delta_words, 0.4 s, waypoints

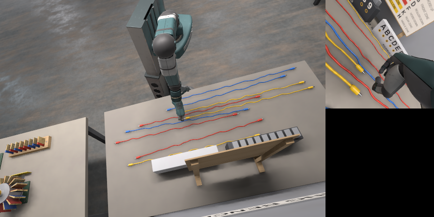R -96 1127 483, -17 99 -4, 21 0 -98, 5, tips 18 32 107, 18 62 108, 6 44 74. Base. Camera 2004, -17 89 43, 98 18 0

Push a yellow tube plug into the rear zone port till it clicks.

R right 0 open 1t500499500i500499500m500500500 B558499488
